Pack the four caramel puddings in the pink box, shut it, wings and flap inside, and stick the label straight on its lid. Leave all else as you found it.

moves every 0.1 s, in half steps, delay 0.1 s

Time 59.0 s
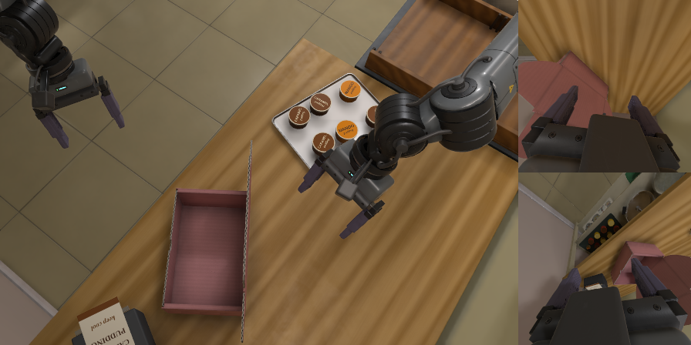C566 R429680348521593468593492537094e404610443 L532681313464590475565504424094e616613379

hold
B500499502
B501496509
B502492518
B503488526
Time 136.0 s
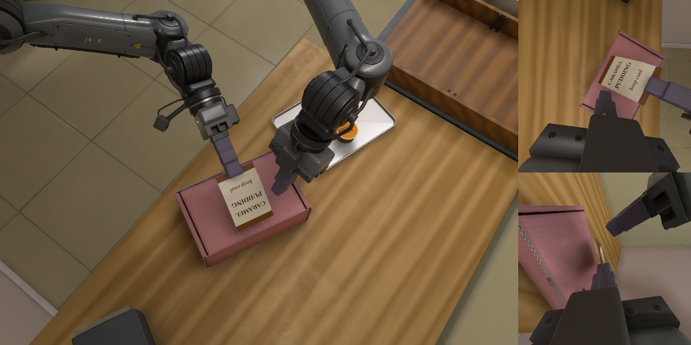C566 R494691332540542419519409462000e399634374 L513690326470591470430500571000e515631421

R496534507 L498502499
R493530510 L488508492
R492528512 L474516481
R494528513 L457526467
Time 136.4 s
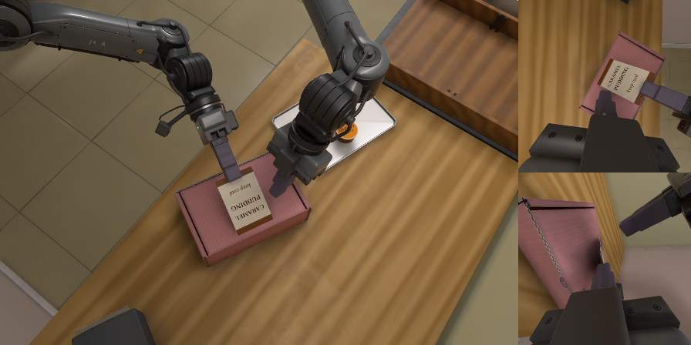C566 R493698334540542419518409462000e401634377 L511692324470591470430500572000e515631420

R496528509 L448534459
R497524505 L452544464
R497522505 L463548476
L475544486500500500500
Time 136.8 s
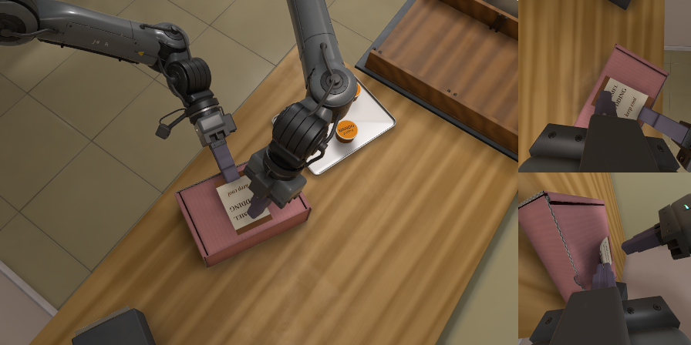C566 R492704336540542419519409462000e404634380 L501701316470591470430500572000e515629415

R501504503 L485538493
L493528496
R500500500500500500513 L498522499
L500512500
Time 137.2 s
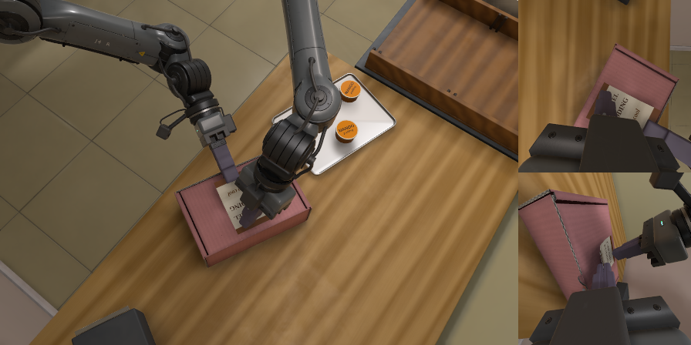C566 R492704336540542419518409462000e404634380 L499707315470591471430500572000e515628413

hold
hold
hold
hold
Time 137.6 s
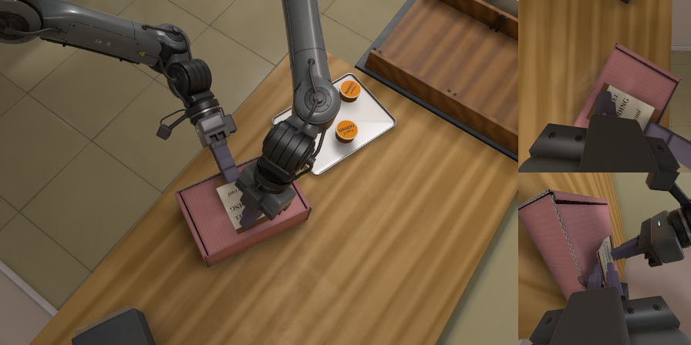C566 R492704336540542419519409462013e404634380 L499708315470591470430500572000e515628413

R497500501
R495498508
R492494516
R489494521
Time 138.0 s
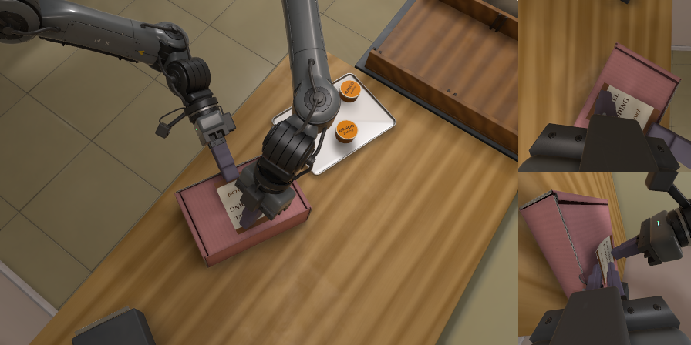C566 R491704338540542419519409462013e403634381 L499708315470591470430500572000e515628413

R486494525
R487490527
R486484529 L499504502
R478474538e468500531 L497494508
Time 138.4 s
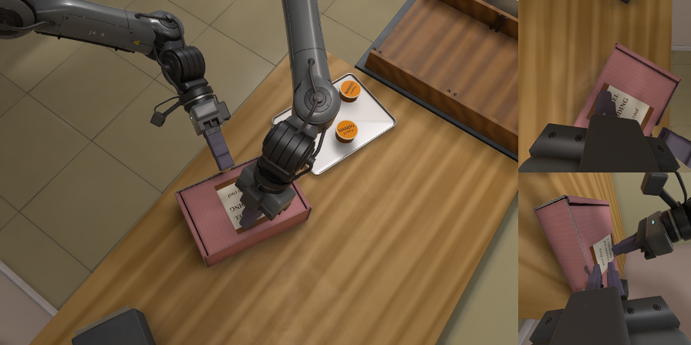C566 R488701344541542419518409462013e399635383 L499708315470591470430500572000e515628413

R465464544500500500540e450498548 L493486515
R447458535500500500540e427492546 L484486528
R434454514500500500540e413486539 L481490537
R429456499497500501540e413482524 L480500535
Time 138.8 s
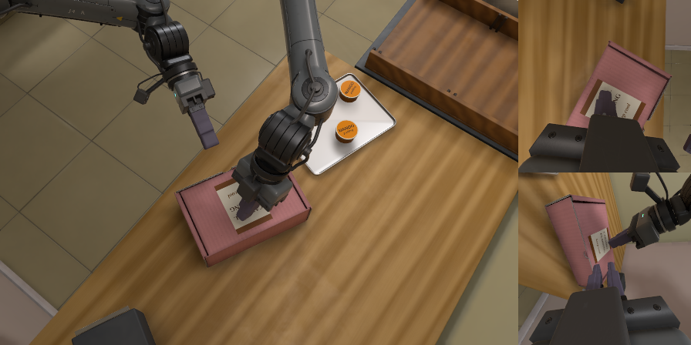C566 R477692351540543419519410461013e384633393 L496705321470591470430500572000e514631420

R434460495498500499540e421480518 L487510527
R449468493498500499533e441482510 L495516516
R466480497 L496516509
R485490497 L495502508
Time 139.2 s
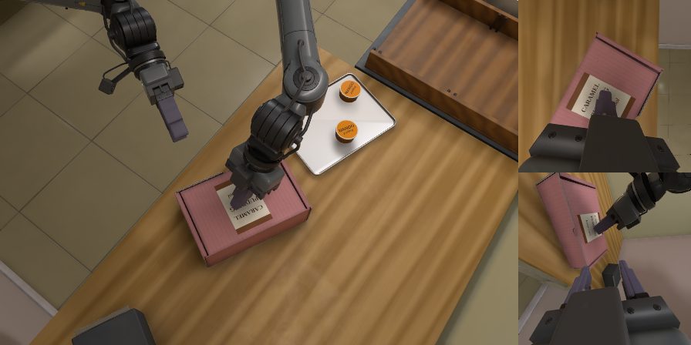C566 R466686350541542419519409462053e371629395 L494708325470591470430500571000e513632424

L492486512
L487484527
L483490537
L482502536
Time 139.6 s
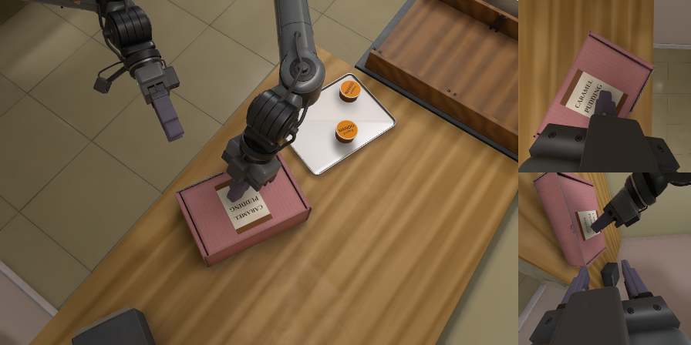C566 R465685350541542419519409462060e370629395 L492705329470591470430500572000e512633428

L486510525
R500500500 L493516515
L497516508
L498498503
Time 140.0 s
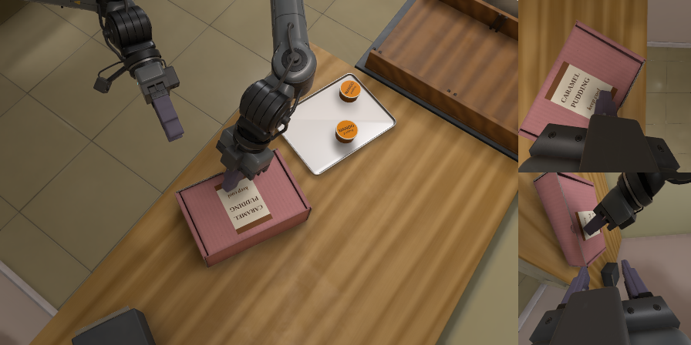C566 R465685350540542419519409462060e370629395 L489708334470591470430500572000e511634434

L502476501
L508454505500496500500e481504514
L518440512500492500540
L535438523500486500540
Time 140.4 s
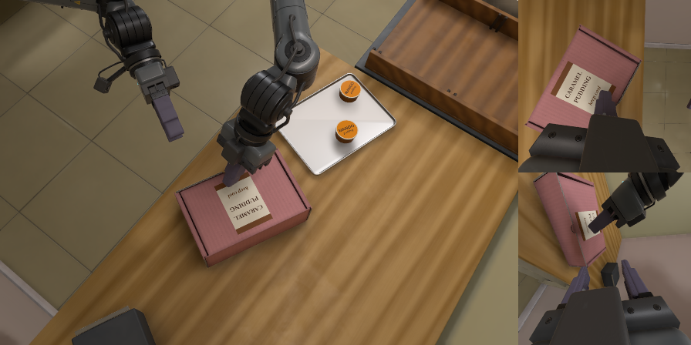C566 R465685350540542419519409462060e370629395 L491699336471590469428500569000e508634437

L551440528500480500540
L551446531502480501540
L543454526502482501540
L531466518500486500530
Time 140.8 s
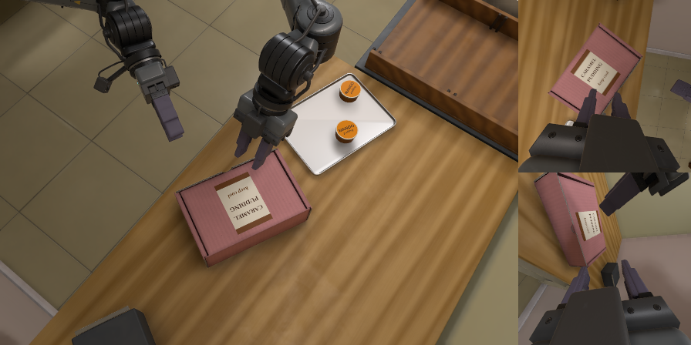C566 R465685350541542419519409462060e370629395 L502687342475591466419500558045e502634442

L522480514500492500500
L512490508
L503498499
L499500497
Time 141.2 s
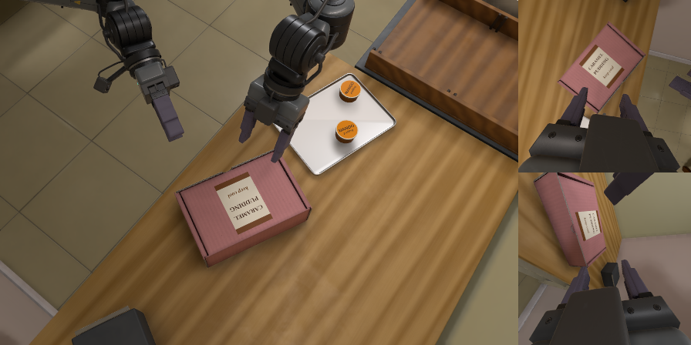C566 R465685350540542419519409462060e370629395 L505684344476590465417500555060e499634442

hold
hold
hold
hold
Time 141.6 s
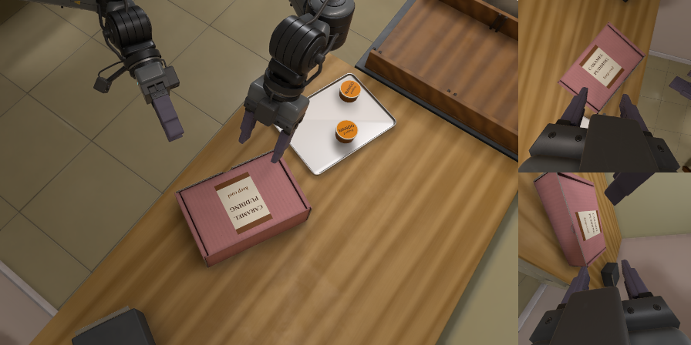C566 R465685350540542419519409462060e370629395 L504684344476591465417500556060e499634442

hold
hold
hold
hold
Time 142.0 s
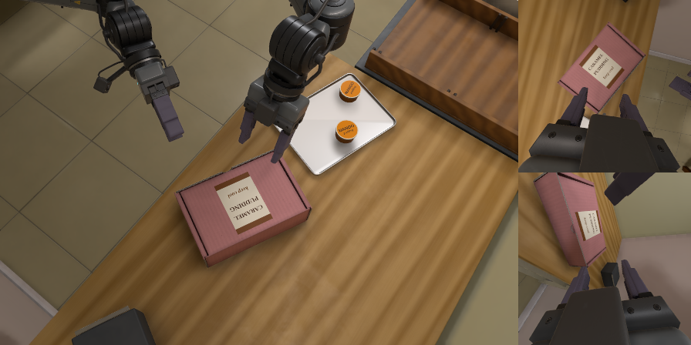C566 R465685350540542419519409462060e370629395 L504684344476591465417500556060e499634442

done
